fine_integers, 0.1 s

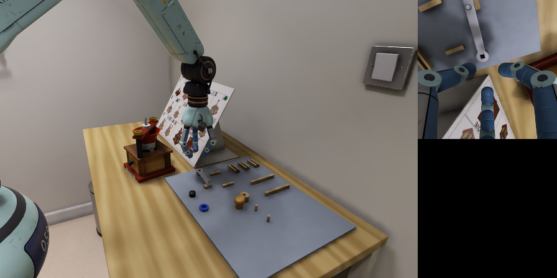R 510 147 90, -1 1 -100, -68 73 1, 33, tips 0 -25 147, 21 12 147, -21 12 147. Base. Camera 210 -494 428, 43 81 -39, 89 -46 3
51027,14725,8984,11422,-29219,-153,3350,0,-2498,14666,2127,1243,14661,-2132,1234,14682,0,0,0

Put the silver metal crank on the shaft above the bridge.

51460,14312,7489,13603,-28253,-160,3372,0,-2508,14665,2133,1258,14656,-2141,1240,14694,-8,1,0
